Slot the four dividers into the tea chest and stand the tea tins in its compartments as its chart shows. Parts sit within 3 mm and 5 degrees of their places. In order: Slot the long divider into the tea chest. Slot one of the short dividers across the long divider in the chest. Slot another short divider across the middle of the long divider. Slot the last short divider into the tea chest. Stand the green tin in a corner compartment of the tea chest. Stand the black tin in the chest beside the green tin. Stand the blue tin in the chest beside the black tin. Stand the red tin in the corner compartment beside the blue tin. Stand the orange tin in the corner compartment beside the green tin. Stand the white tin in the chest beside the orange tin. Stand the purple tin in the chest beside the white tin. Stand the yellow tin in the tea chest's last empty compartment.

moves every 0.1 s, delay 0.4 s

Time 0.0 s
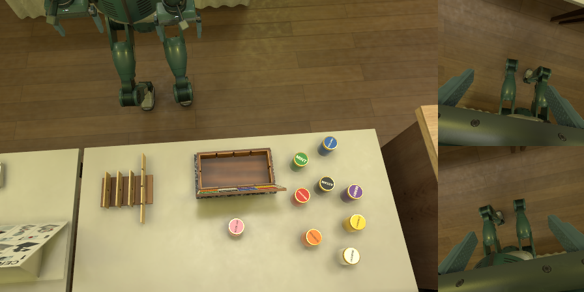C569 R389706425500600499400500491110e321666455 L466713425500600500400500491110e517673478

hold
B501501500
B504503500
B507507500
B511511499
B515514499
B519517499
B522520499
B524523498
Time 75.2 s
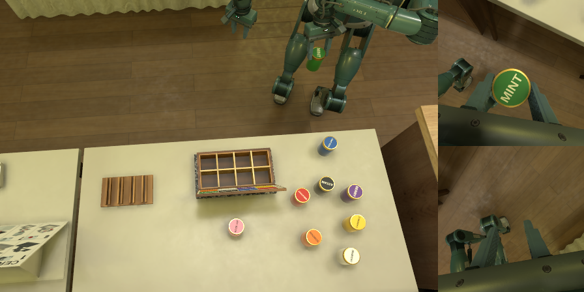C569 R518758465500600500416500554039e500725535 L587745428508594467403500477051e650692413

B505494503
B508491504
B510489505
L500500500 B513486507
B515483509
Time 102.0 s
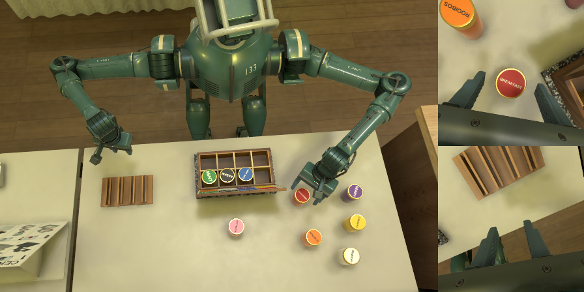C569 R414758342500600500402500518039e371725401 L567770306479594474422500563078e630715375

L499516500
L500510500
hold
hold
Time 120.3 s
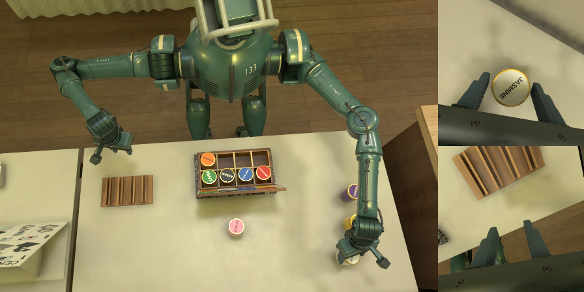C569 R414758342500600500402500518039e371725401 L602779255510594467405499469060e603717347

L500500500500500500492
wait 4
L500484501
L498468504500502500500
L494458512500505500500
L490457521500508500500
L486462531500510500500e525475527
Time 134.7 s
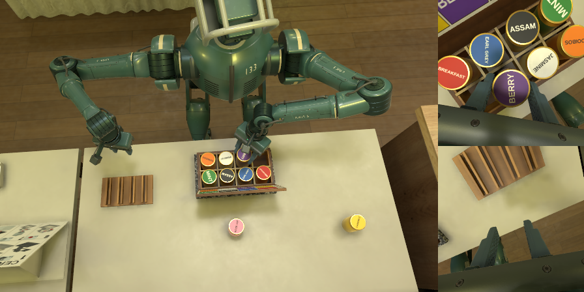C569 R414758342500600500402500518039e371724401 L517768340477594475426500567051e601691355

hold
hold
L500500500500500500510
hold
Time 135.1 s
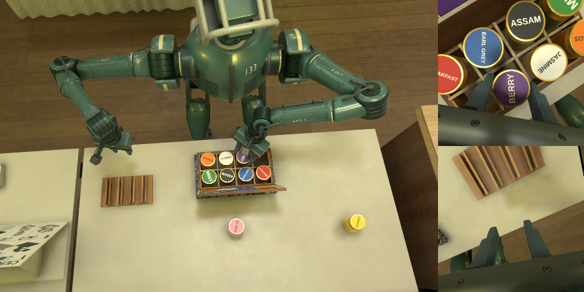C569 R414758342500600500402500518039e371725401 L517772340477594475426500567051e600693353

hold
hold
L500498500
L501485499
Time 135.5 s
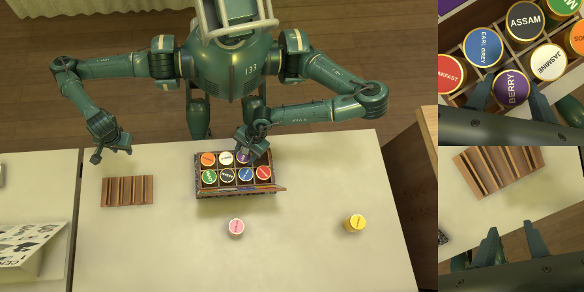C569 R414758342500600500402500518039e371725401 L517772340477594474426500567055e600693353

L505472497500500500507
L519473489501500500500
L535482479502500499514
L544491474502500498500e534511524
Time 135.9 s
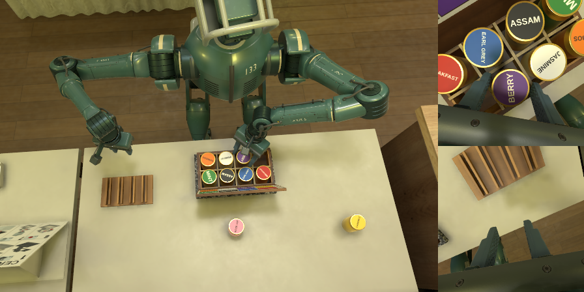C569 R414758342500600500402500518039e371725401 L517771340477594474426500567061e600693354

L546497474502500498500e530513523
L546500474502500498503e526515521
L546501473502500498500e522515518
L546502473502500498500e517514515
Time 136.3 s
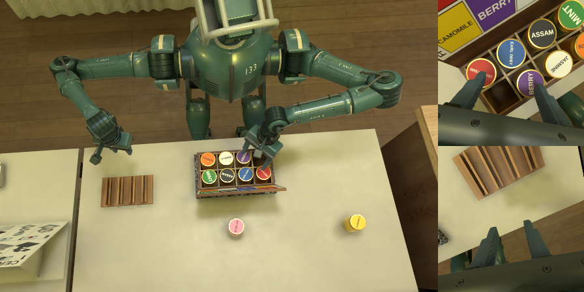C569 R414758342500600500402500518039e371725401 L528761333478594476426500567075e610692361

L545502474502500498500e513512512
L545502474502500498500e510511509
L546502473501500498500e508510507
L546503473501500498500e505507504
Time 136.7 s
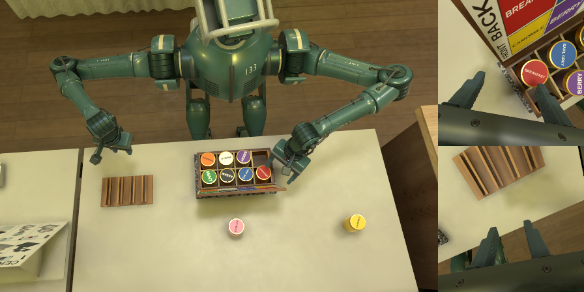C569 R414758342500600500402500518039e371725401 L548761321480596479426499567078e622699371

L545502474502500497500
L545502474
L545502473501500498500
L545503473502500498500
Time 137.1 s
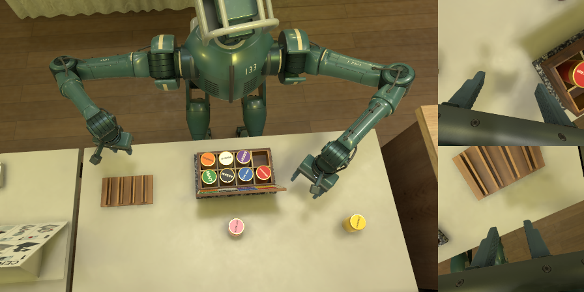C569 R414758342500600500402500518039e371724401 L568762308482597481426499567078e627704375

L545504473502500498500e492502487
L544507474501500498500e491502485
L542509475501500497500
L532513480
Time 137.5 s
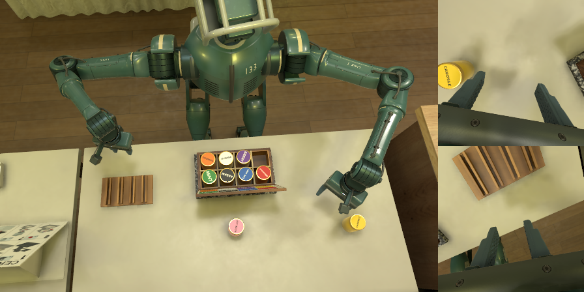C569 R414758342500600500402500518039e371724401 L588763296485598484426499567078e627707374

L521515487
L511510494
hold
L499500499
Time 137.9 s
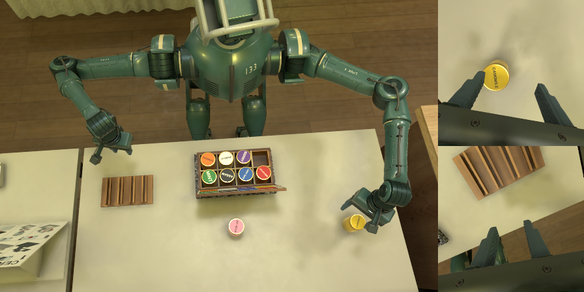C569 R414758342500600500402500518039e371724401 L607766285488598487426500567078e623709367

hold
hold
hold
L500509501500499500497
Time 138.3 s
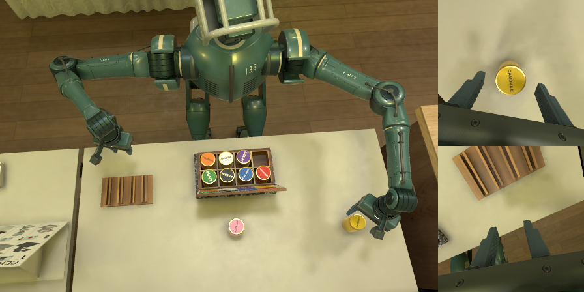C569 R414758342500600500402500518039e371724401 L611770282488598487426500567078e622711365

L500519501
L501521501501500500493
L500517500
L500509500
L500503500
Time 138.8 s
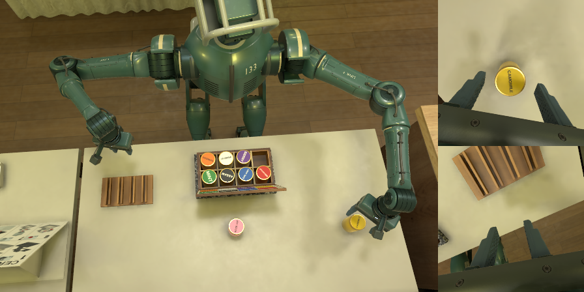C569 R414758342500600500402500518039e371724401 L610771282488598487426500567075e622712365

hold
L500500500500500500477
L500500500
hold
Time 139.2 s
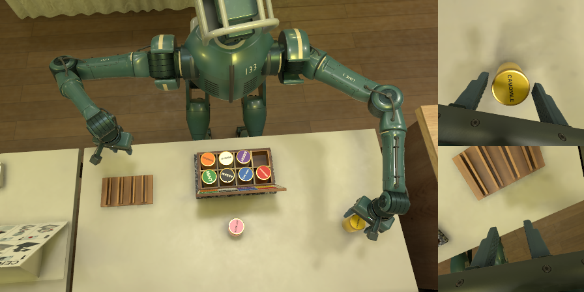C569 R414758342500600500402500518039e371724401 L611779283488599488426500567068e622715364

hold
hold
L500500500500500500491
hold
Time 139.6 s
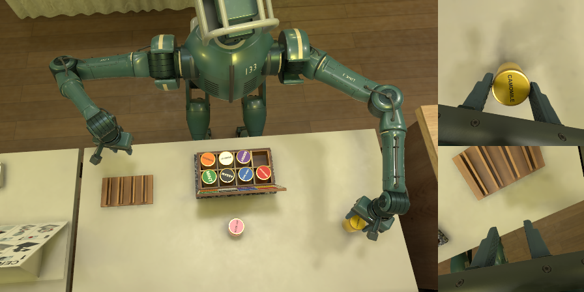C569 R414758342500600500402500518039e371724401 L611779283488599487426500567052e622715364

hold
L495487504
L489474510e505485511
L478472522e510483519
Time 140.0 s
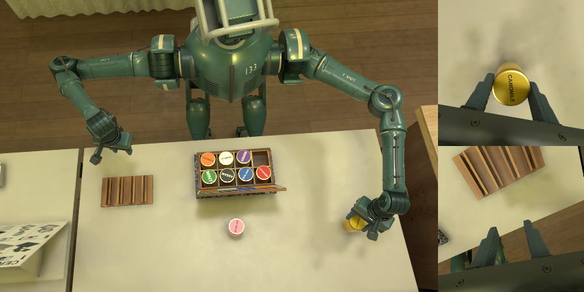C569 R414758342500600500402500518039e371724401 L611779283488599487426500567051e622715364

L469478532e514488525
L465483536e513491524
L463486537
L462488537
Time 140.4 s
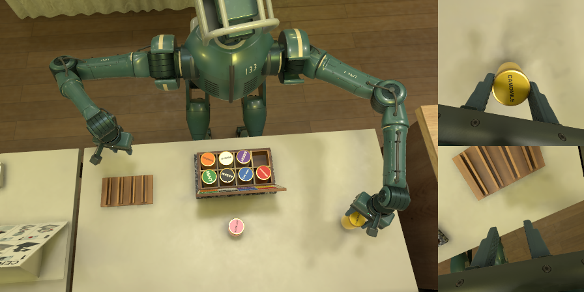C569 R414758342500600500402500518039e371724401 L607771286489598487426500567051e623712366

L462489537
L461489537
L460488536e501491508
L459488534
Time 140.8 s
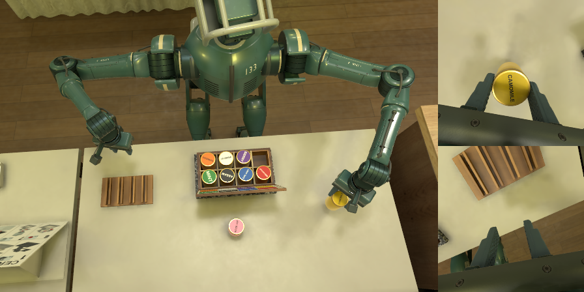C569 R414758342500600500402500518039e371725401 L592764302489598487426500567051e629708377

L458487533
L456486530
L455485527
L453484524e481476484
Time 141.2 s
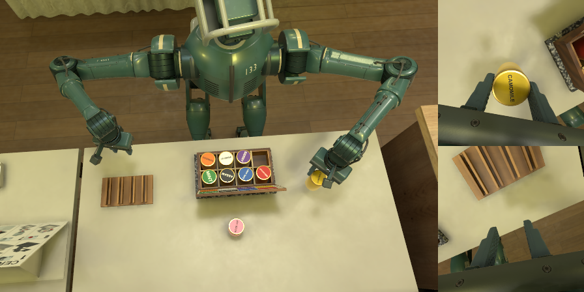C569 R414758342500600500402500518039e371725401 L575759319489599487426500567051e631705382

L451484521e476472481
L450486518e471473478
L453492516e469477478
L467505511e477487483
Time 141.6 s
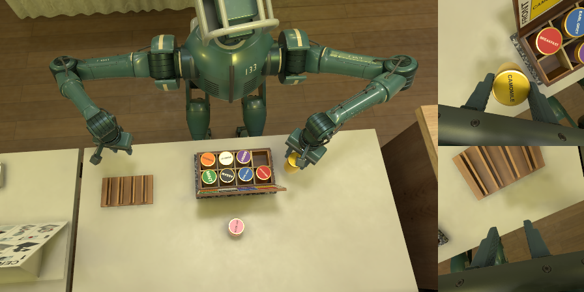C569 R414758342500600500402500518039e371725401 L556753332489599487426500567051e627699379

L483515505
L494514501
L499507500
L500503500
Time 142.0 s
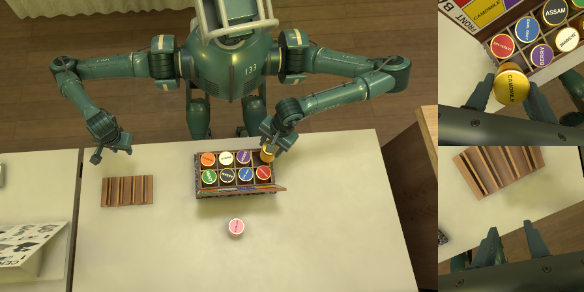C569 R414758342500600500402500518039e371725401 L536749340489599487426500567051e615687370

L501501500499500500500
hold
hold
L500508500
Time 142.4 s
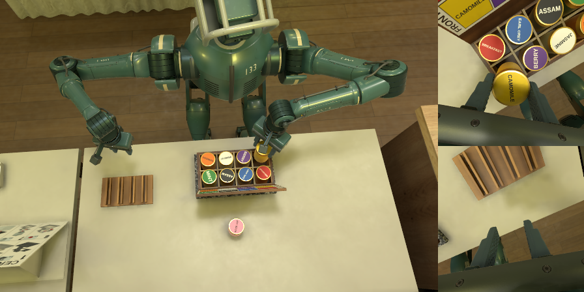C569 R414758342500600500402500518039e371725401 L533753341488599488426500567051e611687366

L500517500
L500522500500500499500
L500523500
L500523500e497506493
